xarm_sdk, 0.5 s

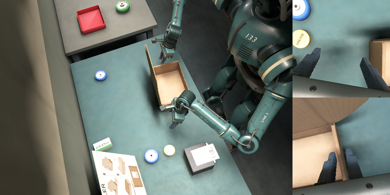R 409 -235 125, 36 -3 -93, -7 -100 1, 20. L 478 130 132, 30 -9 -95, -31 -95 -1, 79. Base. Camera 636 627 1290, -6 -49 -87, -95 28 -10
right.set_servo_cartesian([409.3, -235.1, 124.6, 179.6, -20.9, -3.6])
right.set_gripper_position(156)
left.set_servo_cartesian([478.0, 130.4, 131.8, -179.7, -18.3, -18.2])
left.set_gripper_position(611)
base.move(0.0, 0.0, 0.0)

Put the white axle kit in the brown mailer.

right.set_servo_cartesian([413.1, -252.0, 143.7, 179.7, -21.6, -3.5])
right.set_gripper_position(65)
left.set_servo_cartesian([591.6, 173.7, 118.5, -179.4, -17.1, -34.8])
left.set_gripper_position(680)
base.move(0.1, 0.0, 0.0)
